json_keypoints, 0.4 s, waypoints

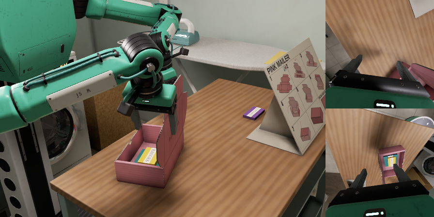R 631 -170 230, -7 30 -95, -99 -17 2, 80. L 501 214 120, 25 12 -96, 65 -76 8, 103. Base. Camera 987 -801 633, -42 79 -44, 89 45 -5
{"right": {"points": [639.9, -207.0, 344.0, 680.4, -162.1, 228.9, 581.8, -178.7, 231.2]}, "left": {"points": [470.9, 199.7, 235.1, 540.6, 166.9, 124.4, 461.1, 260.5, 115.1]}, "base": [0.0, 0.0, 0.000]}

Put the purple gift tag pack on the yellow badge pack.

{"right": {"points": [640.7, -207.4, 343.0, 681.1, -162.6, 227.8, 582.5, -179.2, 230.2]}, "left": {"points": [600.7, 292.0, 222.8, 667.8, 269.2, 108.1, 564.0, 334.9, 100.3]}, "base": [0.1, -0.1, 0.000]}
